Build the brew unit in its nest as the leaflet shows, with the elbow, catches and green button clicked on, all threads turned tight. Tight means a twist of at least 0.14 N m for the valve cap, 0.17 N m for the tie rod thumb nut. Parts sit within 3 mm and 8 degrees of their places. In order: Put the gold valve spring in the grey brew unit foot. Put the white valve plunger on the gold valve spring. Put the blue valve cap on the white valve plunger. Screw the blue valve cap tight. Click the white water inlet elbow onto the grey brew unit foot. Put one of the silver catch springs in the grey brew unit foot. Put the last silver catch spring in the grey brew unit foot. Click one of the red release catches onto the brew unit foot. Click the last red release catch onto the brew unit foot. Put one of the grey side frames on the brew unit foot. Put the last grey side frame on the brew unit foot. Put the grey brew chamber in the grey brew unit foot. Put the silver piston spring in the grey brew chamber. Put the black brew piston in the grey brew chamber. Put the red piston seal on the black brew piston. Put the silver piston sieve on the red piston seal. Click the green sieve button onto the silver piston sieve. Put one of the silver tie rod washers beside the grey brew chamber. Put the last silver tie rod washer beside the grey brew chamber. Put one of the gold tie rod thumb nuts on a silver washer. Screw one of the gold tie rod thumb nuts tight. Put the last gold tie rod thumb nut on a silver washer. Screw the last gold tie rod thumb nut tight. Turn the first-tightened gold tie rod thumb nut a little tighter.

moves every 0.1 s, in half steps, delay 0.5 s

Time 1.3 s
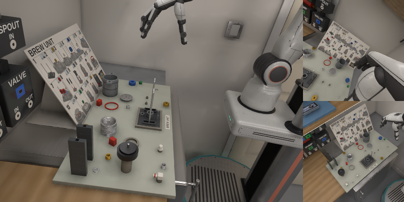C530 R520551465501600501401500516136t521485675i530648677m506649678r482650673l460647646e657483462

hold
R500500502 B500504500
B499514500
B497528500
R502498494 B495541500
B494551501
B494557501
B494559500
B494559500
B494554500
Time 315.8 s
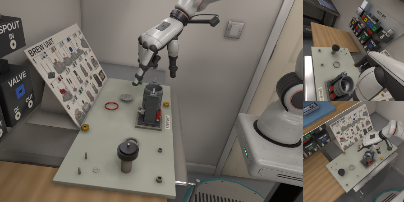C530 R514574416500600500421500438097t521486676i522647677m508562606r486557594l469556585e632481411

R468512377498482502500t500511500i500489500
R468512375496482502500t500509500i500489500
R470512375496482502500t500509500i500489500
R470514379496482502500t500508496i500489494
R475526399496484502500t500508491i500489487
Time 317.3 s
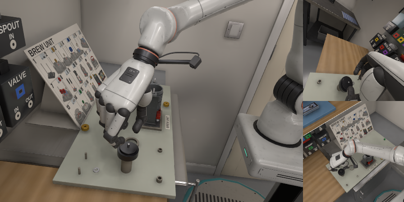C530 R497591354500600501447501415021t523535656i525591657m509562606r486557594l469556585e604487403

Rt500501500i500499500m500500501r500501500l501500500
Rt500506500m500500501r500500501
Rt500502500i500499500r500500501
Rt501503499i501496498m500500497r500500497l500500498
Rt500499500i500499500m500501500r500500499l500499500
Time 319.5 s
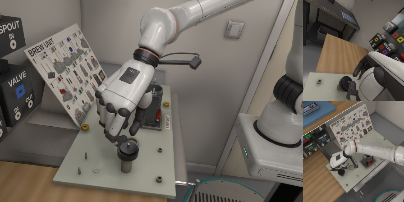C530 R497591354500600500447500415006t524547655i525586657m509561605r486557594l469556584e605487403

R502514502
R502504502
hold
hold
Rt500505500i501495500
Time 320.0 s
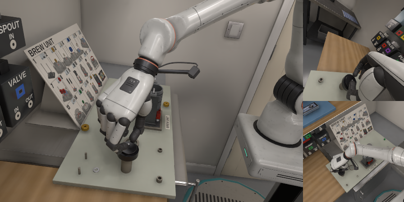C530 R497598354500600500447500415006t524547655i525586657m509561605r486557594l469556584e602489403

hold
Ri501495500
Rt500503500i500495500
Rt500503500i500495500
Rt500498500i500495500
Ri501495500
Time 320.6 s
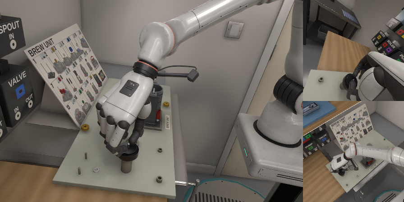C530 R497599354500600500447500415000t524550655i526583657m509561605r486557594l469556584e602489402

Rt500502499i500499499r500500499l501500500
Rt500506498i500498498m500501497r500500496l501500497
Rt500507497i500497497m500500495l501501496
R502486502t501504498i501497498r500500496
R502468502t500502499i500498499m500500495r500500496l501501496
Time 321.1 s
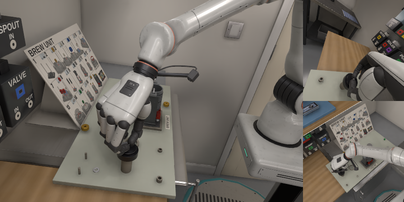C530 R497599354500600500447500415000t524551655i526577657m509561605r486557594l469556584e602489402

R504440510t500501500m500500496r500500496
R509416524m500500496r500501496l500501497
R514404547m500501497
R522412575t501503499r500502498
R525424595i501497499m500501498r499502498l500500499
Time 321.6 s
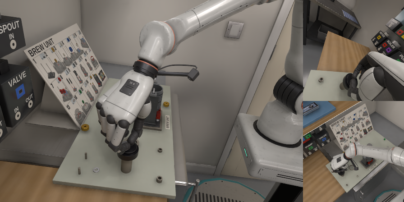C530 R497596354500600500447500415000t524554654i527577656m509562600r486557589l470557580e603488403

R527434605t501504498m500500497r499501497l500501498
R527440607i501496498m500500496r499501497l500501497
R527440607t500504498m500501496r500501497
R529440607i500496498l501501498
R529442607t500505498i500495498r500502498
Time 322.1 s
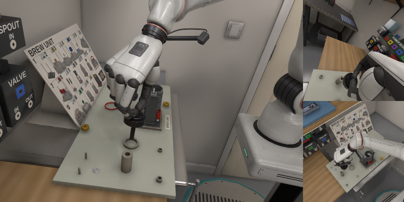C530 R501574369499600500446499416000t524553655i526577656m509563595r486559584l469558577e615484408

R527450607m500500499l500500499
R527466611l500500499
R525506593
R517564557
R507596526
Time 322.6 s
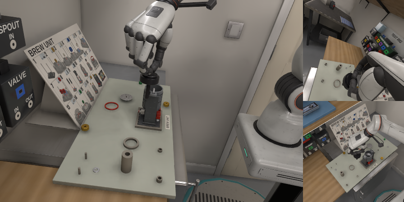C530 R509558397499600499446499416000t524554654i526576656m509564590r486560580l469559573e625482412

R502592508
R502570502
R504546502
R504524502
Rt501504499i501496498
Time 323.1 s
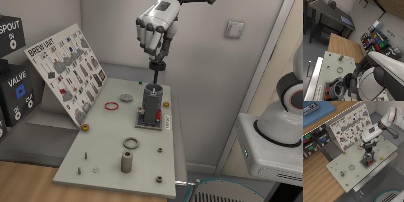C530 R514566417500600499446499416000t524554654i526576656m509564589r486561580l469559572e623482414

R502500500i501497498
Rt501502499i500498499m500500502r500499502l501499502
Rm500499504r500498503l501499503
Rm500499505r500498504l501498503
Rm500499504r500499503l501499503
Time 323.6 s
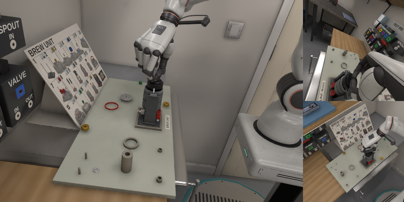C530 R514578417500600500446500416000t524554654i526576657m509564589r486561580l469559572e621483415

hold
hold
R500498500506500500500
R500498500512500499500
R500500500m500500501r500500501
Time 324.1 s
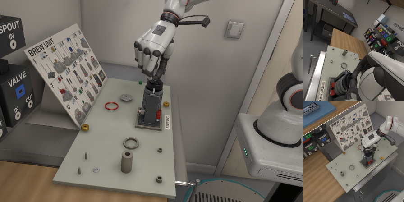C530 R514578417500600500446500416000t524553655i526576657m509562594r486559584l469557576e621483415

R500502500
R502506502
R502508500
R502508500
R502508500
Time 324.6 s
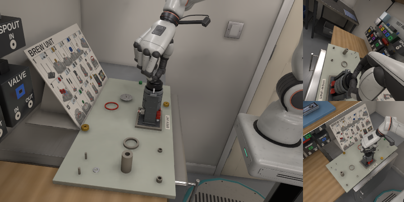C530 R514578417501600506446505416000t524553655i526576657m509562595r486559585l469557577e621483414

hold
hold
hold
R502510500
R502520500
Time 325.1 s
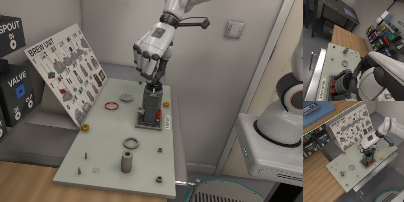C530 R514580417501600505446505416000t524553655i526576657m509562595r486559585l469557577e621483415

R502524502
R500518502
R502510500
R502502500
hold
